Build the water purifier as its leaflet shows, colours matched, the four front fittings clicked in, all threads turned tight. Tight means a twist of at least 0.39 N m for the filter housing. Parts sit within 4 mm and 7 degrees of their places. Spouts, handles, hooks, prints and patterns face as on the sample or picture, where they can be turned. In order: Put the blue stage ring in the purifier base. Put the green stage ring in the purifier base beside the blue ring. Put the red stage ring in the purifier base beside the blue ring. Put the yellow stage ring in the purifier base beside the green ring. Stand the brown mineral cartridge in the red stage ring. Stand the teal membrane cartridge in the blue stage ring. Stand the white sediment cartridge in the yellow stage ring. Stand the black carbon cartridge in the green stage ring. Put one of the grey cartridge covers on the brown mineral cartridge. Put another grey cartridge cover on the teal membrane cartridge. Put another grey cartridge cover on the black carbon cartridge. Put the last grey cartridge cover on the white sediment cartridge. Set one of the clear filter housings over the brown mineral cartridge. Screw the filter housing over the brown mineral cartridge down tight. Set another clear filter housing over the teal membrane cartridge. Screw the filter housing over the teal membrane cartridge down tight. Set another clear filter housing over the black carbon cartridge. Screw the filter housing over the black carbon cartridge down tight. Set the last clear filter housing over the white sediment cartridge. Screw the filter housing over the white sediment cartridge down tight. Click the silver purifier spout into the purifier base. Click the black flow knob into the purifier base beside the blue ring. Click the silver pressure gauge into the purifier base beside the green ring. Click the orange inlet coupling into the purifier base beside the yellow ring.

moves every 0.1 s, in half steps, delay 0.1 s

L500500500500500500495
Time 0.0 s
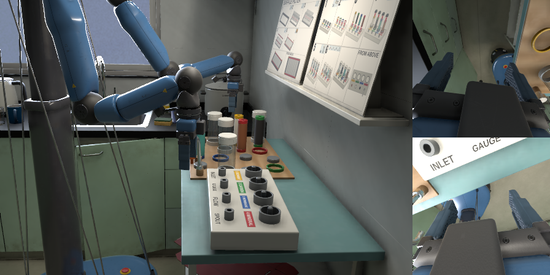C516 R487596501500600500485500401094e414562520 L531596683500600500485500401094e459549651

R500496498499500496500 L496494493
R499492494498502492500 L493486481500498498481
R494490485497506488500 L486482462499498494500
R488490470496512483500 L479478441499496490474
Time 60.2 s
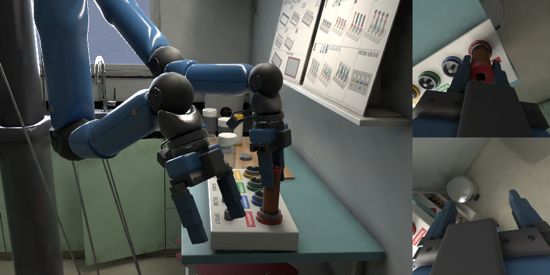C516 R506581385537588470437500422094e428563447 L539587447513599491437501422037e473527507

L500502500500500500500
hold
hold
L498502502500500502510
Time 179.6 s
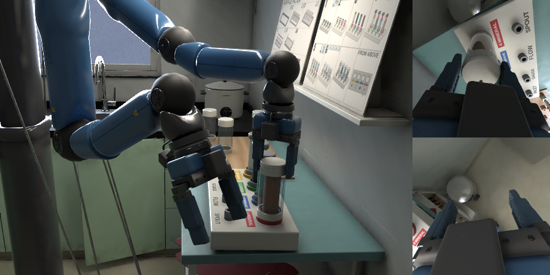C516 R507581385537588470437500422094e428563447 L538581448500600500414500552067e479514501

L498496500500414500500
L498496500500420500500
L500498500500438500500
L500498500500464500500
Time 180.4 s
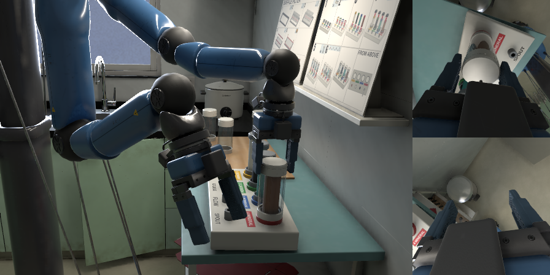C516 R507581385537588470437500422094e428563447 L538580448500600500401500483067e479514501

R500492500e500492500 L500492500e498498502
R500478500e500480500 L500478500e498486502
R500468500e500468500 L500468502e498472502
R498472500e498468502 L498472502500500500500e498472502
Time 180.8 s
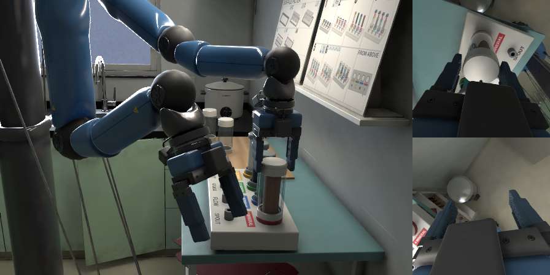C516 R507579385537588470437500422094e428561447 L538578447500600500401500484067e479513501

R498486500e498482502 L498486500e498484500
hold
hold
R502498500
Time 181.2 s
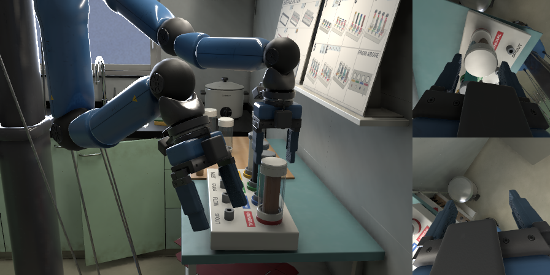C516 R507575385537588470437500422094e428557447 L538574448500600500401500484067e479509501

hold
L500498502
L498486504498498498500
L498472510496496498500
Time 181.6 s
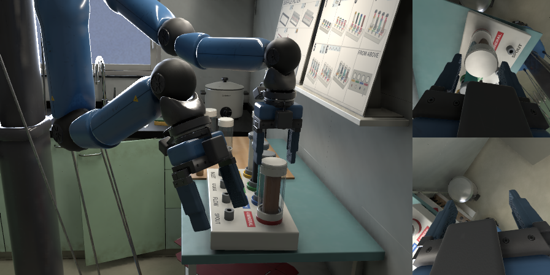C516 R507575385537588470437500422094e428557447 L538574448500600500401500484067e479509501

L495474536496494498500
L492482564494490498500
L488494588494486498500
L487500602494486498500
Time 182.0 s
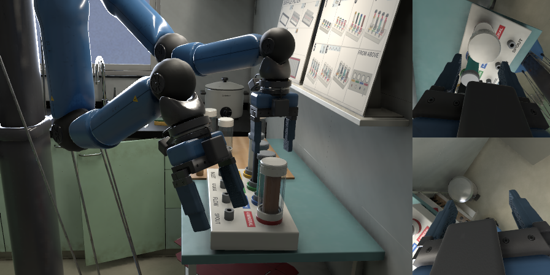C516 R507575385537588470437500422094e428557447 L537569455502600496402501478067e475521509

L487506608492486498500
L487508606492484496500
L489508604492484492500
L489506604490484488500
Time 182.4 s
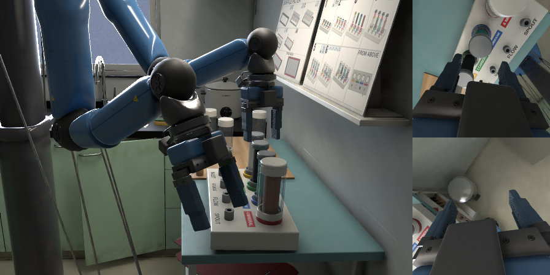C516 R507575385537588470437500422094e428557447 L534570478505599490405502467067e468537525

L489506606490486490500
L489506606492486494500
L489506606494484494500
L489506604494484492500
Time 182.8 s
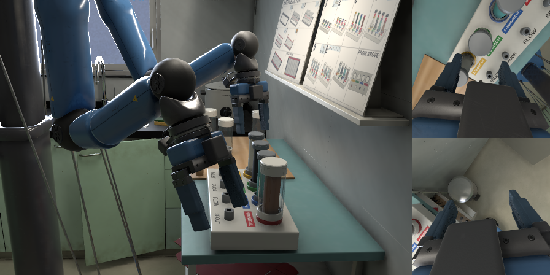C516 R507575385537588470437500422094e428557447 L532571501514598484410506456067e457547539

L489506604494486494500
L489506604496486496500
L487506604498484498500
L487506604498484500500
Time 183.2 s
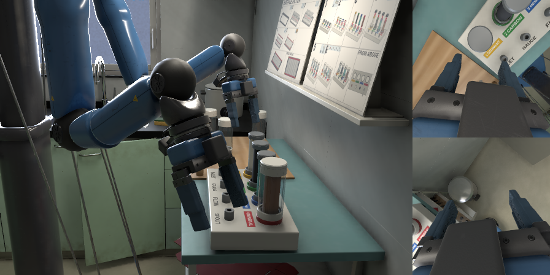C516 R507575385537588470437500422094e428557447 L529572525521596481416507446067e448553550

L489506606496486498500
L489506606496486496500
L487506606498484496500
L489506606498484498500
